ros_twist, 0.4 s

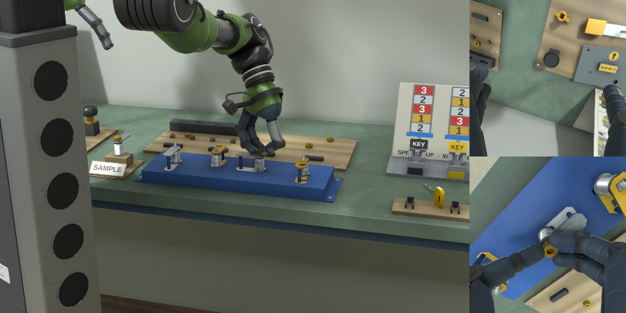R 293 -203 54, 2 8 -100, 22 97 8, 6, tips 0 -12 129, 12 10 130, -12 12 130. L 243 297 216, 8 -12 -99, -57 81 -15, 126, tips 0 75 145, 12 -74 147, -12 -74 147. Base. Camera -737 -1037 552, 70 62 -35, 65 -76 -1

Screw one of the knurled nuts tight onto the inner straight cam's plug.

right_twist: {linear: {x: 0.000, y: 0.005, z: 0.001}, angular: {x: -0.01, y: 0.00, z: -2.05}}
right_gripper: {position: 0.000}
right_thumb: {thumb_x: 0.000, thumb_y: 0.000, thumb_z: 0.000}
right_index: {index_x: 0.000, index_y: 0.000, index_z: 0.000}
right_middle: {middle_x: 0.000, middle_y: 0.000, middle_z: 0.000}
left_twist: {linear: {x: 0.001, y: 0.000, z: 0.000}, angular: {x: 0.00, y: 0.00, z: 0.00}}
left_gripper: {position: 0.126}
left_thumb: {thumb_x: 0.000, thumb_y: 0.000, thumb_z: 0.000}
left_index: {index_x: 0.000, index_y: 0.000, index_z: 0.000}
left_middle: {middle_x: 0.000, middle_y: 0.000, middle_z: 0.000}
cmd_vel: {linear: {x: 0.000, y: 0.000}, angular: {z: 0.000}}
